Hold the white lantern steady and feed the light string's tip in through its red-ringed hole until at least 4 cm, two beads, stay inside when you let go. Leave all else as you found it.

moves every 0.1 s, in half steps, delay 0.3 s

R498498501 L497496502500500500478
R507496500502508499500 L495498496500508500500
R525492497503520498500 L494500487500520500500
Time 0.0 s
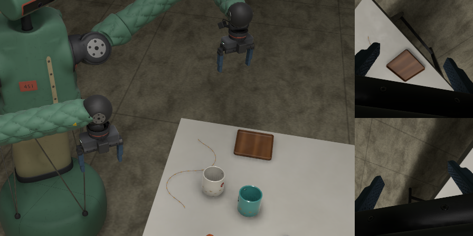C539 R450784544500600500590500543110e326746525 L560764659500600500590500543110e522723779

R549490493505536497500 L491502477500536500500
R571486490508552494500 L490504468500552500500
R586484486510564493500 L487506460500566500500
R596482484510572490500e580492520 L485508454500572500500e548546450
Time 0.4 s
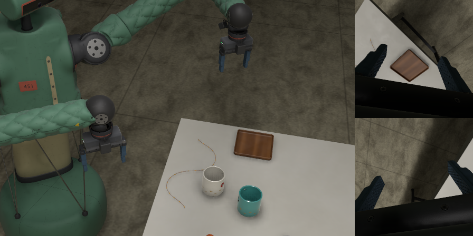C539 R454783544501600502594499533110e328746525 L560764657500600500594500533088e524725778

R596486484510572490500 L485506454500572500500e542536449
R599486484510574490500 L482506454499574498500e536526450
R599494484510574490500 L482508454497574500500e529512451
R599500482509574491500 L483510455498574501500
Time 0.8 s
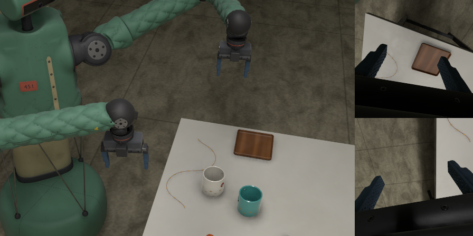C539 R473781540508599507599493485110e341744528 L558766648500600501599501485088e532733771

R597508481509572491500 L485512454500574500500
R599514482510574490500 L485516454500574500500
R601522480510576490500e591516539 L484518453500574500500
R598526480510574490500e591516543 L485520454497574500500
